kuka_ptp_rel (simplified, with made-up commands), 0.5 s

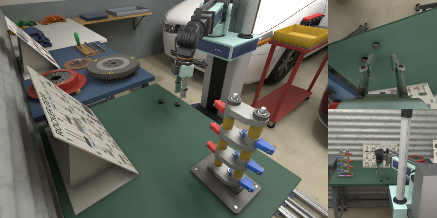R joints -29 90 50 50 -4 -85 46, 561 268 846, 10 -3 -99, 28 96 0, 39. Torso joints 586. Camera 1031 759 1264, -49 -63 -60, -78 62 -2

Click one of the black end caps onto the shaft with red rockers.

PTP_REL {A1 0.84, A2 -1.93, A3 -3.5, A4 -3.5, A5 0.05, A6 1.99, A7 -0.70}
